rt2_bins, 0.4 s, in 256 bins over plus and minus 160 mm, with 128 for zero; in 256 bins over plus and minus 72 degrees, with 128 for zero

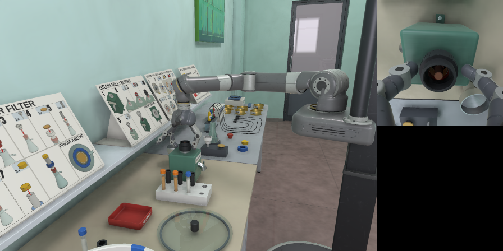R 609 268 959, 1 0 -100, 97 26 0, 67, tips 0 -47 176, 30 121 160, 0 44 178, -30 122 159. Camera -74 1260 1397, 53 -80 -28, -84 -55 -2

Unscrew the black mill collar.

0 128 127 128 127 129 45 142 128 128 128 128 129 128 128 128 128 128 128 128
